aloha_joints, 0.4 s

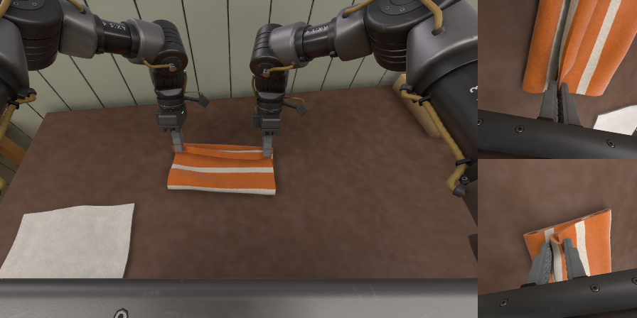R joints 101 0 -128 74 -62 43 73, 505 -80 40, -39 0 -92, -92 0 39, 20. L joints 102 10 -131 77 -65 41 -116, 517 176 40, -39 0 -92, -92 0 39, 4. Torso joints 680. Base. Head 0 56. Camera 122 0 564, 56 0 -83, 0 -100 0
[1.774, 0.177, -2.281, 1.346, -1.127, 0.708, -2.025, 0.04, 1.762, -0.003, -2.241, 1.296, -1.079, 0.745, 1.281, 0.18, 0.680, 0.000, 0.000, 0.000, -0.001, 0.979]

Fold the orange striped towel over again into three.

[1.797, 0.250, -2.219, 1.510, -1.082, 0.511, -1.910, 0.40, 1.782, 0.057, -2.177, 1.450, -1.052, 0.545, 1.388, 0.42, 0.680, 0.000, 0.000, 0.000, -0.001, 0.978]
